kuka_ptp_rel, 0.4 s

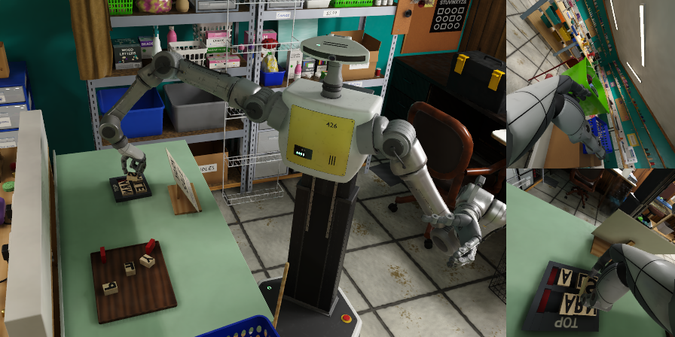R joints -2 105 -67 70 -35 67 3, 184 -746 91, 5 -19 -98, -51 84 -19, 23, tips 14 23 134, 17 76 135, 7 49 68, -11 47 60. L joints -3 36 49 127 -109 60 -88, 484 437 468, 74 -67 12, -67 -70 24, 104, tips 9 10 133, 25 -112 135, 6 -113 135, -11 -113 131. Torso joints 791. Base. Camera 1507 389 1199, -77 -35 -53, -44 90 6

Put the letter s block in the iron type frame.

R: PTP_REL {A1 0.95, A2 -8.84, A3 -2.01, A4 -19.62, A5 -5.70, A6 14.98, A7 -20.73}
R: GRIP(7.7)
L: PTP_REL {A1 0.01, A2 -0.02, A3 -0.04, A4 -0.08, A5 0.00, A6 -0.03, A7 -0.08}
